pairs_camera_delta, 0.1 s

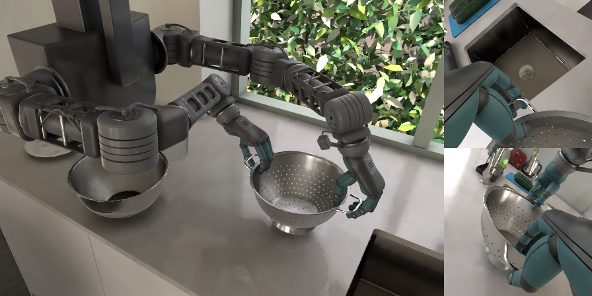R 94 42 975, 16 89 43, 77 16 -62, 23, tips 16 29 122, 20 68 125, 5 67 125, -12 70 122. L 281 132 833, -22 72 66, -75 -56 35, 19, tips 15 -25 124, 25 -61 125, 4 -56 122, -12 -59 121. Base. Camera 712, 0 -84 -55

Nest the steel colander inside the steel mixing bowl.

R: position x=-2 y=-45 z=-29 rotation rx=+0.9 ry=-0.3 rz=+1.0 grip=-15 thumb thumb_x=+2 thumb_y=+30 thumb_z=-11 index index_x=+0 index_y=-23 index_z=-8 middle middle_x=+0 middle_y=-14 middle_z=-5 ring ring_x=+1 ring_y=-8 ring_z=-2 | L: position x=+0 y=-46 z=-30 rotation rx=-0.6 ry=+0.5 rz=-0.7 grip=-15 thumb thumb_x=+4 thumb_y=-38 thumb_z=-16 index index_x=-5 index_y=+22 index_z=-9 middle middle_x=+0 middle_y=+3 middle_z=-1 ring ring_x=+1 ring_y=+5 ring_z=-2
